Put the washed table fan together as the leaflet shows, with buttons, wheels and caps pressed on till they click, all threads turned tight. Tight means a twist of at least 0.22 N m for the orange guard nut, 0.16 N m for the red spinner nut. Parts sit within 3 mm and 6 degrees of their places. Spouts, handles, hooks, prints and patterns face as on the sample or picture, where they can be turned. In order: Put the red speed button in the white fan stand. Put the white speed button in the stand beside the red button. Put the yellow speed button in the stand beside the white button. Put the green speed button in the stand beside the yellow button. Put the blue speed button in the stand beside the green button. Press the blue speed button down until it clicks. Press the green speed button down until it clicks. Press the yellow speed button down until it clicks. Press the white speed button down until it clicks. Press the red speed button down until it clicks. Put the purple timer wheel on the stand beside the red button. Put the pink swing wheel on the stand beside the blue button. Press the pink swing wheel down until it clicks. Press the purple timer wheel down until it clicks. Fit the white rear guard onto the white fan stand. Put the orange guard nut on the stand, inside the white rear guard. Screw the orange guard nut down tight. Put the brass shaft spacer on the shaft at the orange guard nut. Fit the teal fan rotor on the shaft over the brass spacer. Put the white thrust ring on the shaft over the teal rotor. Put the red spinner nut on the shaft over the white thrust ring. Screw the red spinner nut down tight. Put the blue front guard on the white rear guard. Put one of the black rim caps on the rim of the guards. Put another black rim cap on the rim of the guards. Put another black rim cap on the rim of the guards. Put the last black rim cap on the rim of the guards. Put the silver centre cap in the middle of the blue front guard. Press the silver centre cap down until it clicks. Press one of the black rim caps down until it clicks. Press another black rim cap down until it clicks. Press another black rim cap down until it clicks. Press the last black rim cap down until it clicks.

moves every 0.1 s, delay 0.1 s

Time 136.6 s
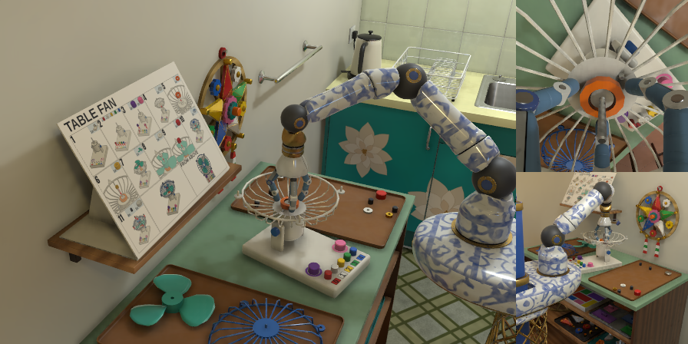C528 R533703593500600500592500460061t500462647i533519646m467519647e609621613

hold
R500500500500500500500t500505500i496498500m504497500
hold
Rt500505500i496498500m504498500
Rt500505500i496498500m504498500
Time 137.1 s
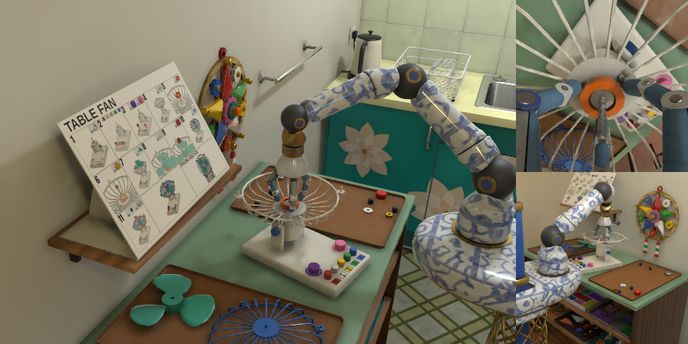C528 R533703593500600500592500460054t500465647i531518646m469517647e609621613

Rt500504500i496498500m504498500
Rt500501500i499499500m501500500
Rt500504498i495497498m506497498
Rt500509497i490494496m511494496
Rt500512496i486492495m514491495
hold
R501499500500501500500
R500499500500503500500
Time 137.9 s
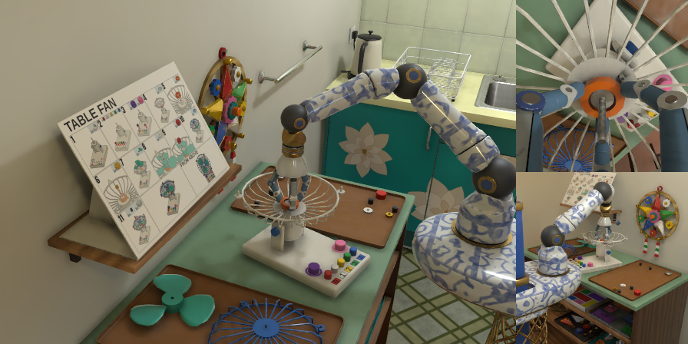C528 R533703593500600500592500460046t500470646i527516646m473516646e609621613

R500499500500515500500e500499499
R500499500500536500500
R500500500500550500500
R501499500500554500500
